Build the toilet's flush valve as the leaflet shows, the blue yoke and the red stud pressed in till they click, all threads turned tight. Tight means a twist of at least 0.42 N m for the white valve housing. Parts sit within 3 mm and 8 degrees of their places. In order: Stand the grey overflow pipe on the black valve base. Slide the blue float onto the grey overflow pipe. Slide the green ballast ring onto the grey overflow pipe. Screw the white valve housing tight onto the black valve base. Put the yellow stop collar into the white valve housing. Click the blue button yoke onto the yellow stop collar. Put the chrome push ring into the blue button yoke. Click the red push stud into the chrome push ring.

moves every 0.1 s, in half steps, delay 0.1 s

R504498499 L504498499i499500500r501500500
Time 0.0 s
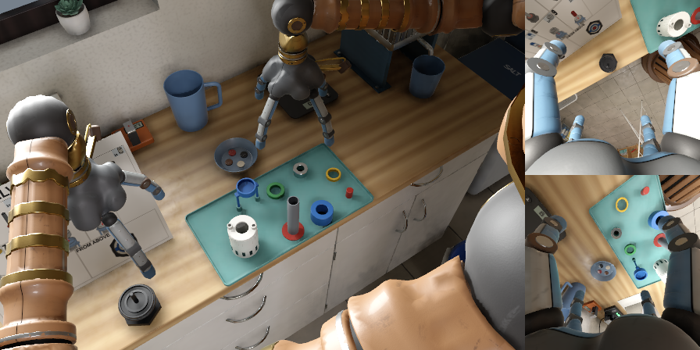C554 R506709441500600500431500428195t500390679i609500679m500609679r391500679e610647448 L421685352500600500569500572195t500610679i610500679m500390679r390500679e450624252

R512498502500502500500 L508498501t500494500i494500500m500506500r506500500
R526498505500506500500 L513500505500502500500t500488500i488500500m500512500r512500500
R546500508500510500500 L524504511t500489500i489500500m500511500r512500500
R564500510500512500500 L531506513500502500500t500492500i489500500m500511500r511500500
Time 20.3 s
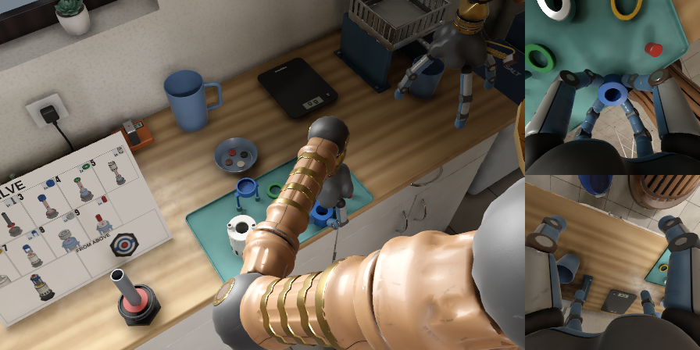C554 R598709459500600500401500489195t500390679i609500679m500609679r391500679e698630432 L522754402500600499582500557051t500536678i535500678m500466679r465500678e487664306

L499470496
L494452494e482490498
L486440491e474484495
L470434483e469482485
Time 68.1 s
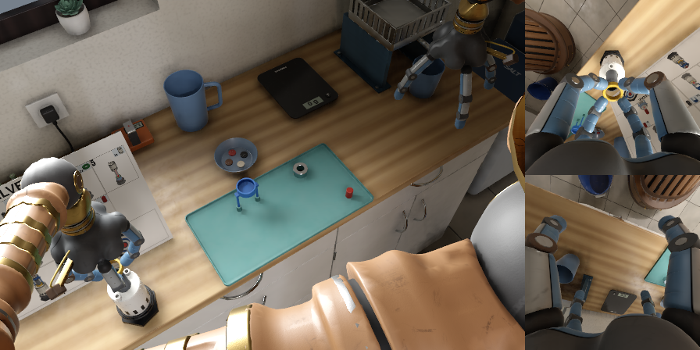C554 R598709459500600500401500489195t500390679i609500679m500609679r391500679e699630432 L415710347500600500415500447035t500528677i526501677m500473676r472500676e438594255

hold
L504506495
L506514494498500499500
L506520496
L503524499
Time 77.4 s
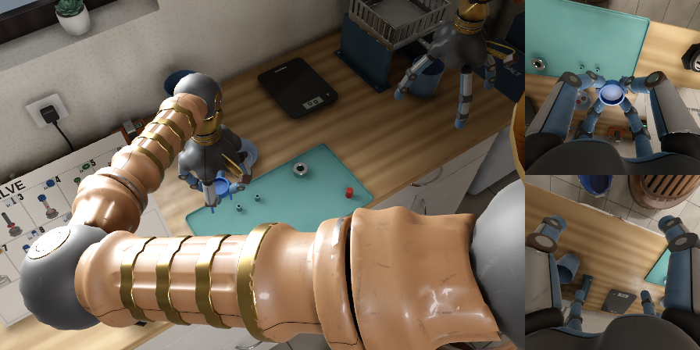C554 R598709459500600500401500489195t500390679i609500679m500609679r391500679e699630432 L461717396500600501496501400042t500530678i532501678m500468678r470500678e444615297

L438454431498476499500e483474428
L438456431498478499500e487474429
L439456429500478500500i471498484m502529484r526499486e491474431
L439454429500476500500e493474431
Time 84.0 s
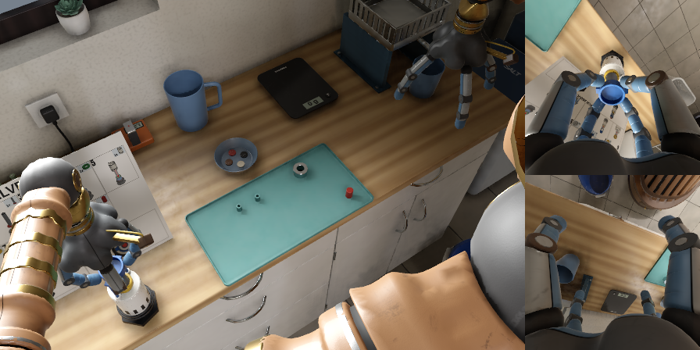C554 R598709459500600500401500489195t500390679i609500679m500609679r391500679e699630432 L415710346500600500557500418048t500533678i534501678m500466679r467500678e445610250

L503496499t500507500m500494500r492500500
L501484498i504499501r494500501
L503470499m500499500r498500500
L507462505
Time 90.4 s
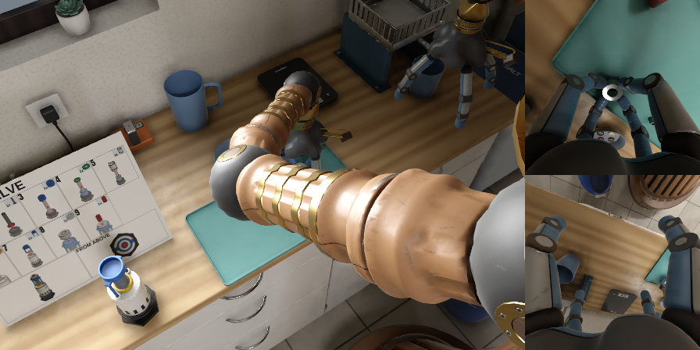C554 R598709459500600500401500489195t500390679i609500679m500609679r391500679e699630432 L511756437500600500557500418035t500527680i528500680m500473680r473500680e487641345

Lt500491495i486500493m500515492r514500492
Lt500488493i481500490m500520489r519500490
L501496496i482500491m500519490
L499484496
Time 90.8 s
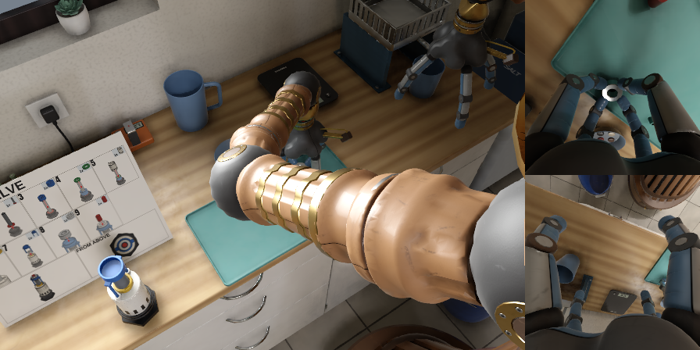C554 R598709459500600500401500489195t500390679i609500679m500609679r391500679e699630432 L511756437500600500557500418033t500526678i527500678m499474679r474500679e486641345

L498470495e487486502
L491456488e473480492
L480448478e463482480
L462450463e452486463
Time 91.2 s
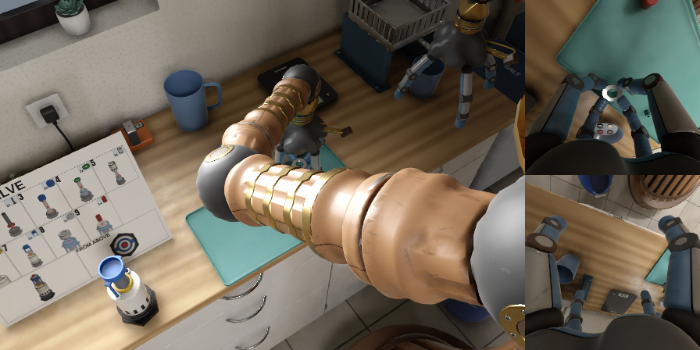C554 R598709459500600500401500489195t500390679i609500679m500609679r391500679e699630432 L509747435500600500557500418033t500526678i527500678m499474679r474500679e480638342

L446456449e446488451
L437458439e441488438
L431460432e444486433
L429460432e446484432
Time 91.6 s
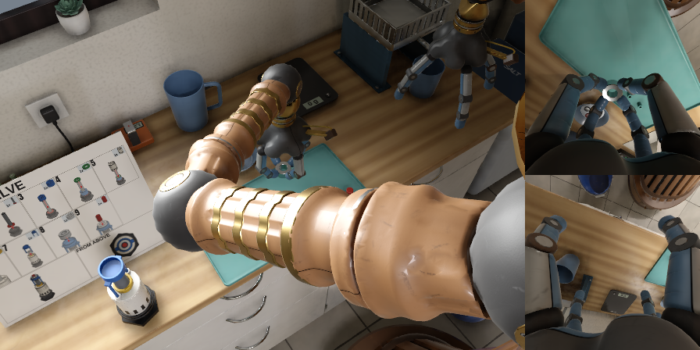C554 R598709459500600500401500489195t500390679i609500679m500609679r391500679e699630432 L495738422500600501557501418033t500526678i527500678m499474679r474500679e466635326

L429460432e450480433
L429460432e454478432
L432458431e457476431
L429458432e461474431
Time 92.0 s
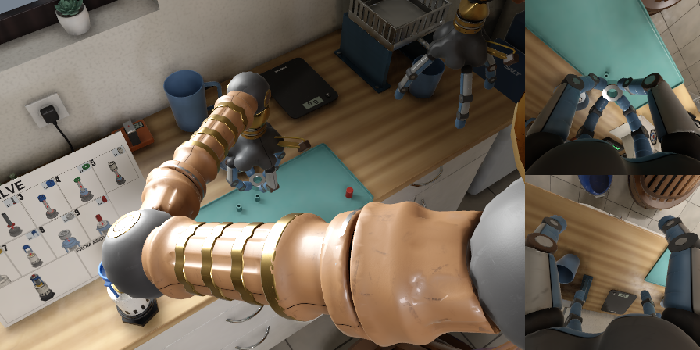C554 R598709459500600500401500489195t500390679i609500679m500609679r391500679e699630432 L480729408500600501557501418033t500526678i527500678m499474679r474500679e455631309

L429460432e465474432
L429460432e467470433
L429460432e471470432
L429458432e474468431
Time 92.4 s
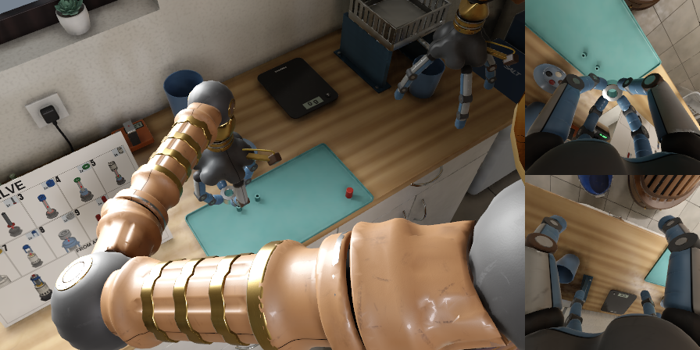C554 R598709459500600500401500489195t500390679i609500679m500609679r391500679e699630432 L466721395500600501557501418033t500526678i527500678m499474679r474500679e449626296

L429458432e478468432
L431460432e481468434
L431460432m501518491r518499491e485468435
L431460432e487466436
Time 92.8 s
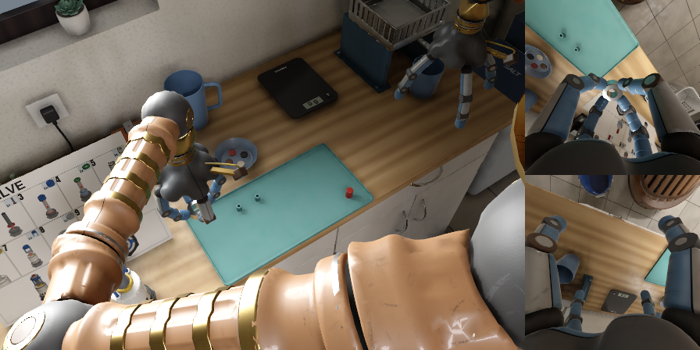C554 R598709459500600500401500489195t500390679i609500679m500609679r391500679e699630432 L449711378500600500557500418033t500526678i527500678m499474679r474500679e443618276

L431458432e488464438
L431458432e492466440
L431460432e495466443
L433460433e496464445
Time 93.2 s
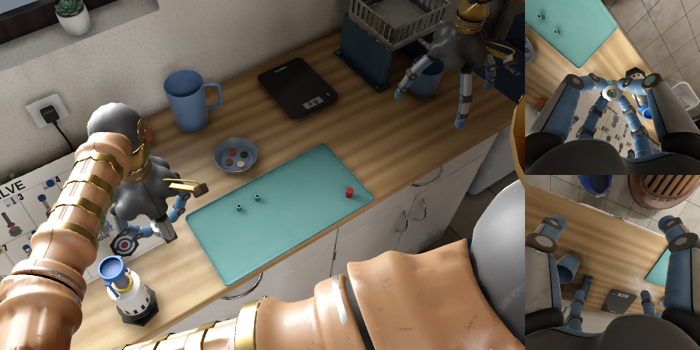C554 R598709459500600500401500489195t500390679i609500679m500609679r391500679e699630432 L433702363500600500557500418033t500526678i527500678m500474679r474500679e442610261

L435460434e499468449
L441464440e501474456
L448470449e501476467
L459486462500500500500e502486477
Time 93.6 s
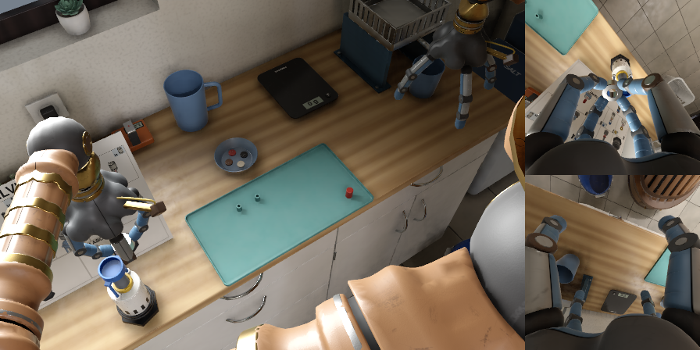C554 R598709459500600500401500489195t500390679i609500679m500609679r391500679e699630432 L420694350500600500557500418033t500526678i527500678m500474679r474500679e442603250

L470502470e503496486
L485518482e503508497
L493528491e502514505
L499524496
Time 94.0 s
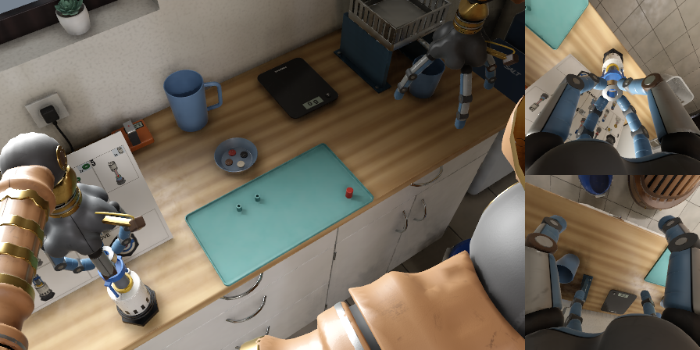C554 R598709459500600500401500489195t500390679i609500679m500609679r391500679e699630432 L415698346500600500557500418033t500526678i527500678m500474679r474500679e443604247

L503514499
L503506499
hold
hold
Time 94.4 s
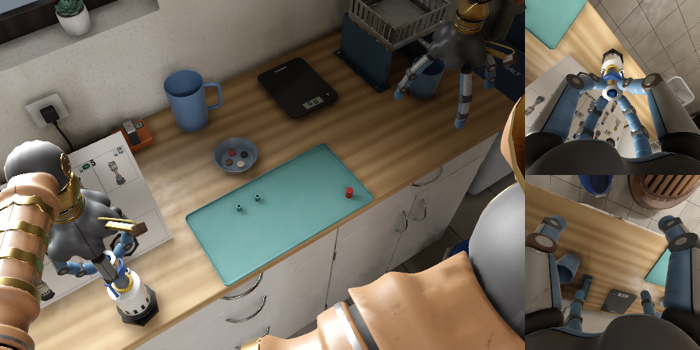C554 R598709459500600500401500489195t500390679i609500679m500609679r391500679e699630432 L415700346500600500557500418033t500526678i527500678m500474679r474500679e443606248

hold
hold
L503500499
L504500499
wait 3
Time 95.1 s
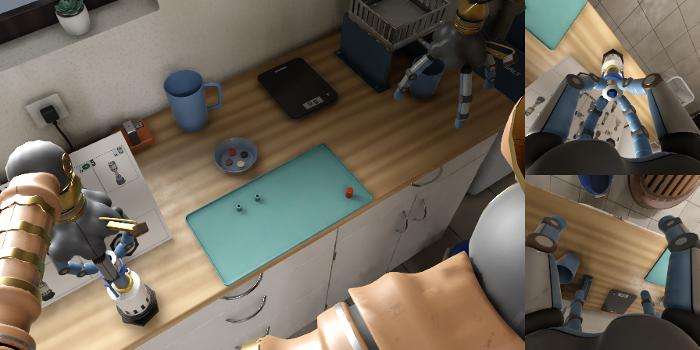C554 R598709459500600500401500489195t500390679i609500679m500609679r391500679e699630432 L415700346500600500557500418033t500526678i527500678m500474679r474500679e443606248

L501500498
L501504498
L501508498
L501510498
L503510499
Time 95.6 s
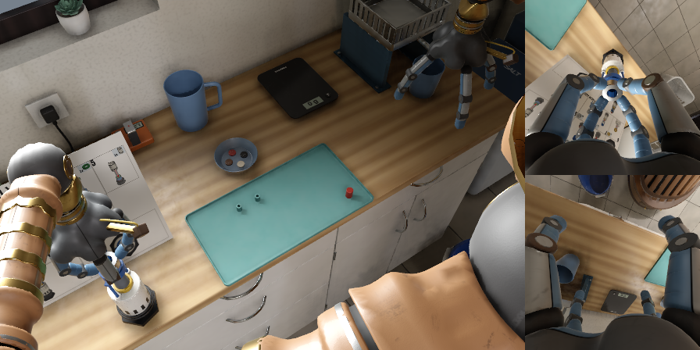C554 R598709459500600500401500489195t500390679i609500679m500609679r391500679e699630432 L415702346500600500557500418033t500526678i527500678m500474679r474500679e444607248

L503510499
L501508498
L503508499
L503508499
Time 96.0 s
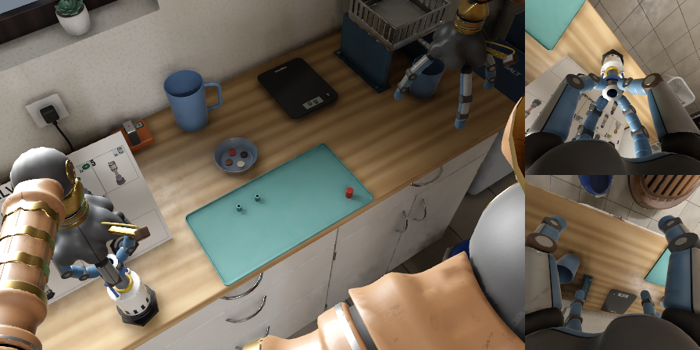C554 R598709459500600500401500489195t500390679i609500679m500609679r391500679e699630432 L415704346500600500557500418033t500526678i527500678m500474679r474500678e444608249

hold
L503498499m501518491r517498492
hold
hold
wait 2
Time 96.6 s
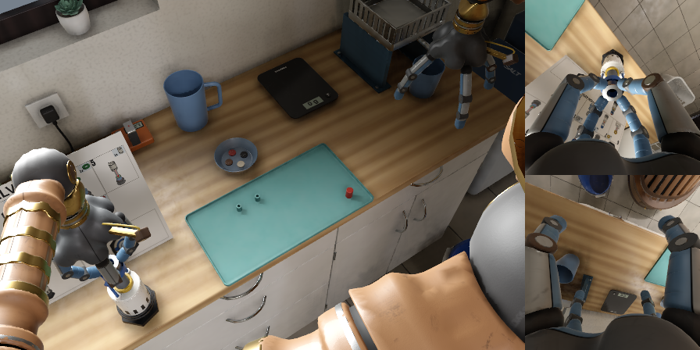C554 R598709459500600500401500489195t500390679i609500679m500609679r391500679e699631432 L415704346500600500557500418033t500526678i527500678m500474679r474500678e444608249

hold
Lt500494497i491500496m501510496r509499496
Lt500501500i499500500m500501500r501500500
Li501500500m500499500r499500500
Lt500501500i501500500m500499500r499500500
Lt500502499i502500499m500498499r498500499
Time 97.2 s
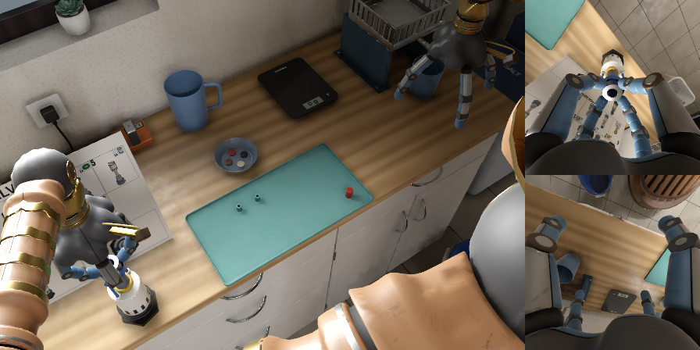C554 R598709459500600500401500489195t500390679i609500679m500609679r391500679e699630432 L415704346500600500557500418037t500528679i529500679m500472679r472500679e444608249

Lt500502499i502500499m500498499r498500499
Lt500507500i507500500m500493500r492500500
L503496499m500493500
L503486499i504500501
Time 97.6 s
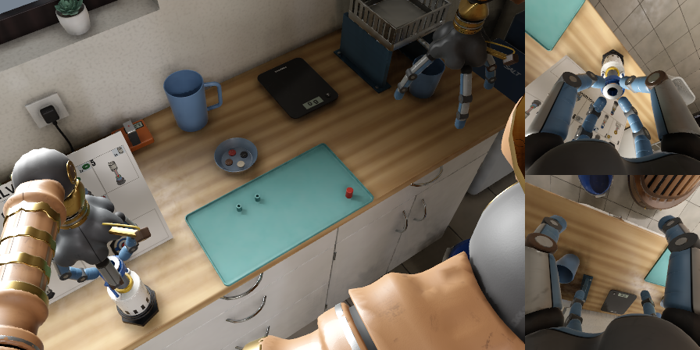C554 R598709459500600500401500489195t500390679i609500679m500609679r391500679e699630432 L415704346500600500557500418048t500534678i534500679m500466679r466500679e444608249

L503472499
L508462501
L517460506
L532474516
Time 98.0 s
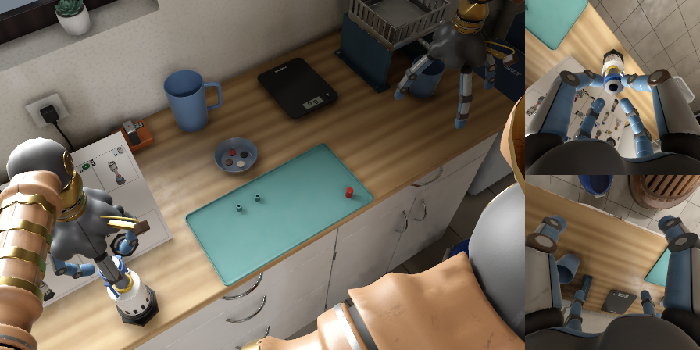C554 R598709459500600500401500489195t500390679i609500679m500609679r391500679e699630432 L417697347500600500557500418052t500536679i535500679m500464679r464500679e443605248

L549496524e495502519
L562514533e496512528
L573520539e498522535
L584526545e500530540
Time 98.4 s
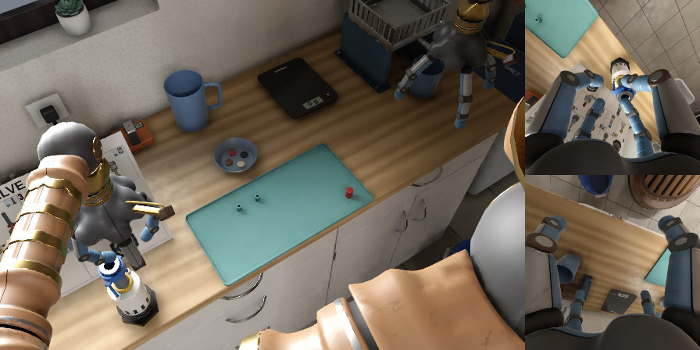C554 R598709459500600500401500489195t500390679i609500679m500609679r391500679e699630432 L430699354500600500557500418052t500536679i535500679m500464679r464500679e443608252

L587528547e501532543
L589528547e503534550
L589526547e504534553
L588528545e507536558
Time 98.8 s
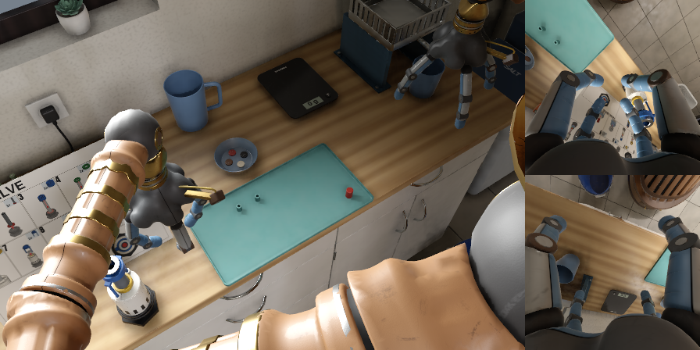C554 R598709459500600500401500489195t500390679i609500679m500609679r391500679e699630432 L447704364500600500557500418052t500536679i535500679m500464679r464500679e443613260

L588528545e509536558
L587528547e512536562
L587528547e513534564
L587528547e517536566
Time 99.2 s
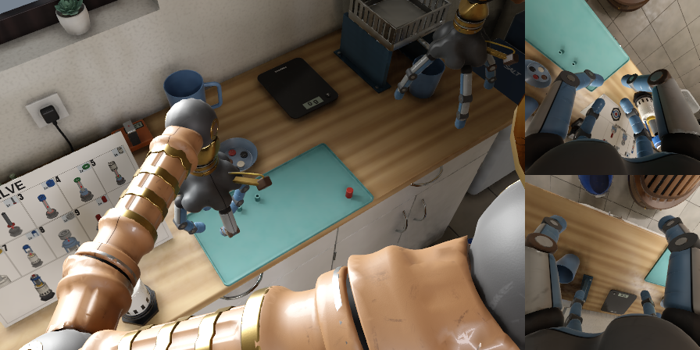C554 R598709459500600500401500489195t500390679i609500679m500609679r391500679e699630432 L469712377500600500557500418052t500536679i535500679m500464679r464500679e446623276

L588528545e521538565
L586528546e524536568
L586528546e528534570
L588526545e531534568
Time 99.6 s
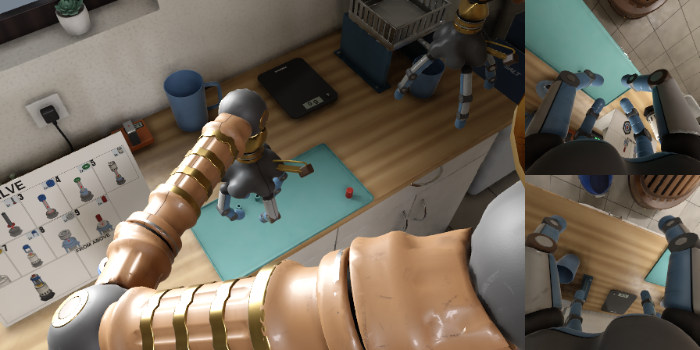C554 R598709459500600500401500489195t500390679i609500679m500609679r391500679e699630432 L488719388500600500557500418052t500536679i535500679m500464679r464500679e451631292

L588526545e534532570
L586528544e539532569
L586528544e541530568
L586528546e545528569
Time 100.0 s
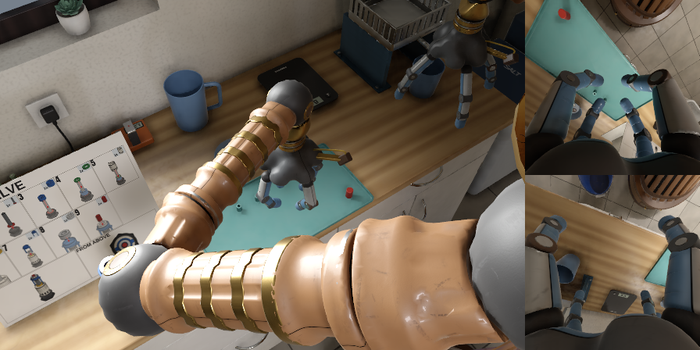C554 R598709459500600500401500489195t500390679i609500679m500609679r391500679e699630432 L507725398500600499557500418052t500536679i535500679m500464679r464500679e459638308

L587526547e549526571
L586526544e552524568
L586526544e555522567
L582526543e556518563
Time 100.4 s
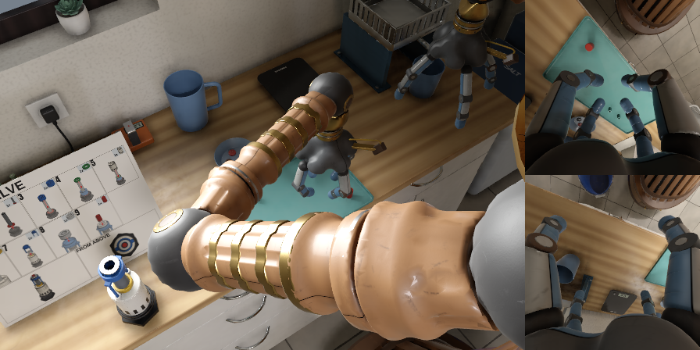C554 R598709459500600500401500489195t500390679i609500679m500609679r391500679e698631432 L527732409500600499557499418052t500536679i535500679m500464679r464500679e471643324

L575526540e554516558
L557530529e546514544
L542534519e538514529
L522536510e529512515
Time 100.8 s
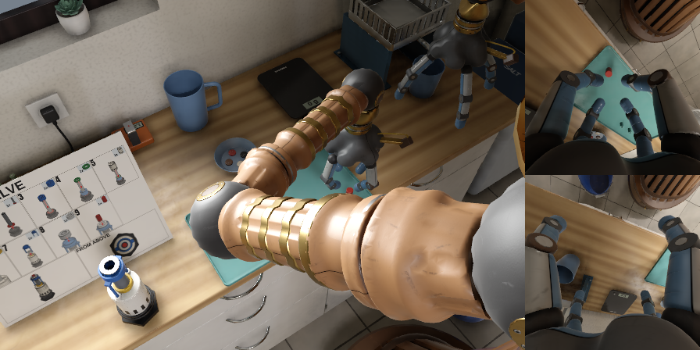C554 R598709459500600500401500489195t500390679i609500679m500609679r391500679e698631432 L541739417500600499557500418052t500536679i535500679m500464679r464500679e482647334

L508536503e519510505
L501528498e511508500
L499516496
hold
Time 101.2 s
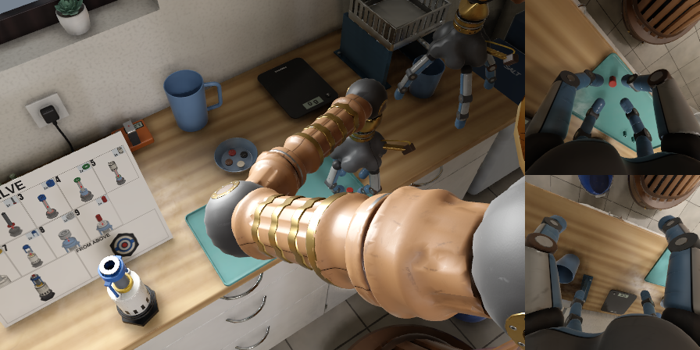C554 R598709459500600500401500489195t500390679i609500679m500609679r391500679e698631432 L542745418500600500557500418052t500536679i535500679m500464679r464500679e484648334

L499500497
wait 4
L499498497
hold
hold
L499498496
hold
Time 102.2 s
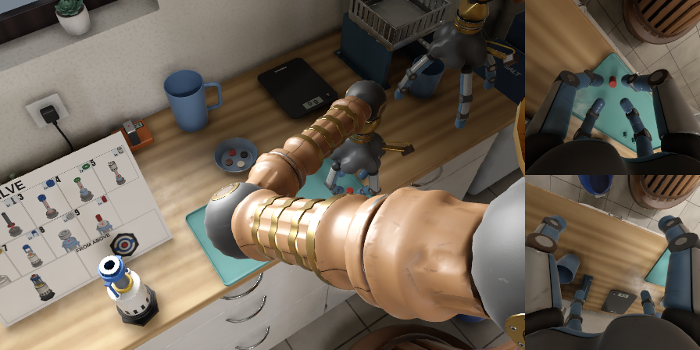C554 R598709459500600500401500489195t500390679i609500679m500609679r391500679e698631432 L541745418500600500557500418052t500536679i535500679m500464679r464500679e484649334

hold
L499512496t500495500i494500500m500505500r506500500
L499524496t500489500i489500500m500511500r511500500
L499530496t500498500i496500499m500503499r503500499
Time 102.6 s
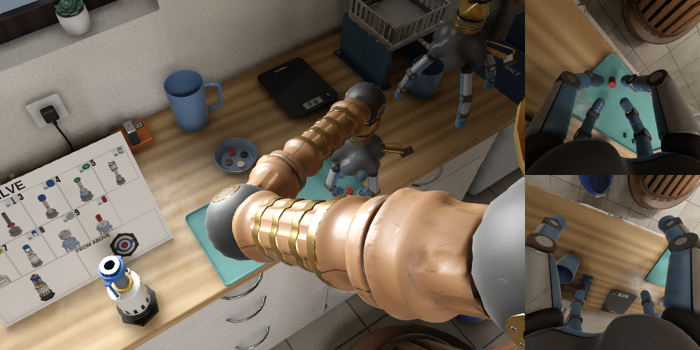C554 R598709459500600500401500489195t500390679i609500679m500609679r391500679e698631432 L541748418500600500557500418042t500530679i531500679m500468679r469500679e485650334

L501530496t500494498i490500496m500510496r510500496
L501524498t500496500i496500500m500504500r504500500
L499514497t500497501m500502501r502500501
Lt500498501m500501502r501500502
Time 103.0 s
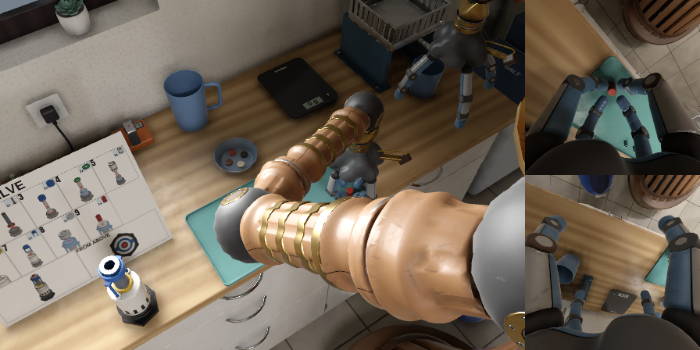C554 R598709459500600500401500489195t500390679i609500679m500609679r391500679e698631432 L541754418500600500557500418031t500525679i524500679m500475678r475500678e488651333

Lt500497498i495500497m500505498r505500498
Lt500499500i500500499m500501500r501500500
Li501500501
Lt500500501i501500501m500500501r500500501
Lt500496501i497500501m500503501r504500501
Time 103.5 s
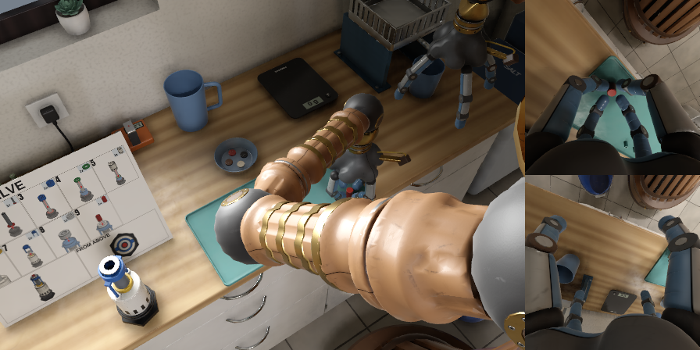C554 R598709459500600500401500489195t500390679i609500679m500609679r391500679e698631432 L541754417500600500557500418028t500524679i524500679m500476678r476500678e488651333

Lt500495500i495500500m500504500
Lt500495500i495500500m500505500r505500500
Lt500494500i495500500m500505500r506500500
Lt500495500i495500500m500505500r506500500
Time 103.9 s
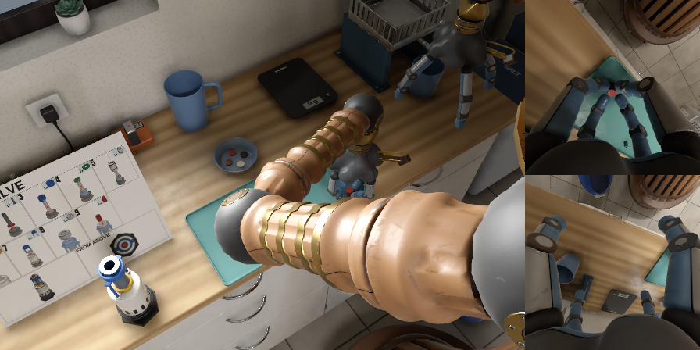C554 R598709459500600500401500489195t500390679i609500679m500609679r391500679e698631432 L541754417500600500557500418019t500519679i519500679m500480679r481500679e487651333

Lt500494500i495500500m500505500r506500500
Lt500497498i495500497m500505497r505500497
Lt500492495i488500493m500511493r512500492
Lt500488492i482500489m500517489r518500488
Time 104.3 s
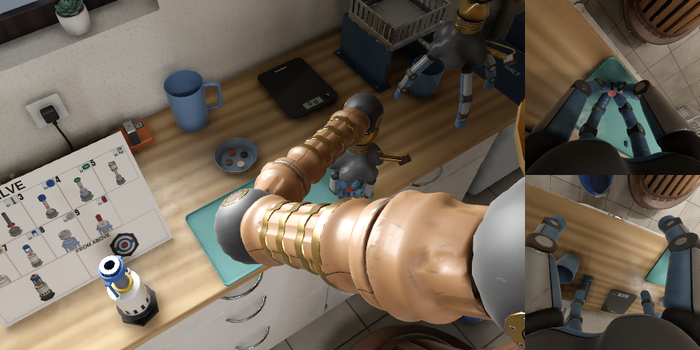C554 R598709459500600500401500489195t500390679i609500679m500609679r391500679e698631432 L541754417500600500557500418014t500516680i517500680m500482680r484500681e487651333

L501496498i482500489m500517490r518500489
L501486498e495492507
L498472495e487488506
L487456489e478486496
